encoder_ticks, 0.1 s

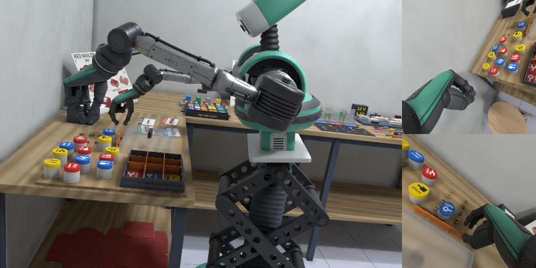R joints 68 48 -66 108 44 -71 49, 560 -140 873, 0 1 -100, 99 15 0, 16, tips 15 31 124, 24 63 125, 6 63 126, -10 41 66, -22 39 60. L joints 81 92 -57 97 105 -70 -21, 477 458 1046, 1 0 -100, -90 43 -1, 0, tips 15 -42 124, 24 -51 125, 6 -50 125, -10 -41 60, -22 -40 54. Torso joints 221. Camera 169 1317 1298, 5 -96 -28, -99 -9 13
2824,2597,1302,3275,2553,1245,2604,16,15,31,124,24,63,125,6,63,126,-10,41,66,-22,39,60,2973,3099,1405,3149,3247,1246,1809,0,15,-42,124,24,-51,125,6,-50,125,-10,-41,60,-22,-40,54,221

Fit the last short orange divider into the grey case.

2816,2594,1298,3271,2543,1254,2607,13,15,35,123,23,62,125,6,60,125,-10,41,66,-21,39,60,2973,3098,1405,3149,3246,1246,1809,0,16,-45,123,23,-48,124,6,-49,124,-10,-41,60,-21,-40,54,221
